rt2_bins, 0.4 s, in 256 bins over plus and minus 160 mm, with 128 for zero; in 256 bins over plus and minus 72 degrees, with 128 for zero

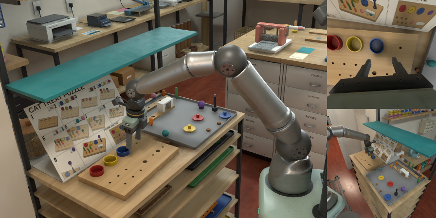R 618 -18 82, 14 -3 -99, -21 -98 0, 62. Base. Camera 192 1165 832, 22 -87 -44, -97 -22 -5

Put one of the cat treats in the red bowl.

0 75 72 130 129 131 123 112 128 128 128
